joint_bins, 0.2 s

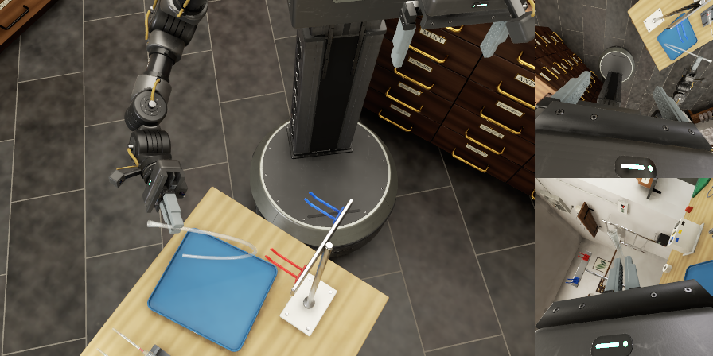R joints -26 22 24 104 -21 27 84, 435 -440 249, 95 25 20, 30 -48 -83, 6. L joints 158 -4 -119 97 -40 63 -157, 386 -26 631, 0 0 -100, 0 -100 0, 110. Torso joints 861. Camera 781 -305 1160, -42 5 -91, 13 99 0

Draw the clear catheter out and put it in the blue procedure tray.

128 116 124 138 138 99 140 0 128 128 128 128 128 128 128 255 128
